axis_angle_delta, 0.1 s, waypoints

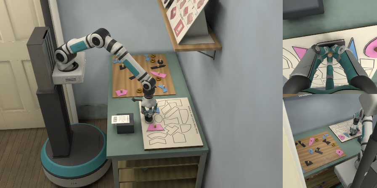R 601 -334 55, 0 0 -100, 89 46 0, 10, tips 0 -13 146, 13 -4 147, 8 10 146, -8 10 146, -12 -4 147. Base. Camera 446 -1825 1353, 6 80 -60, 100 -8 -1

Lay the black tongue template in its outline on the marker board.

position: 0.0 0.0 -0.6; gripper: 0.0; thumb: 0.0 1.3 -0.8; index: -1.9 0.6 -1.2; middle: -1.1 -1.5 -1.1; ring: 1.1 -1.5 -1.2; little: 1.9 0.6 -1.3
base: 0.0 0.0 0.0
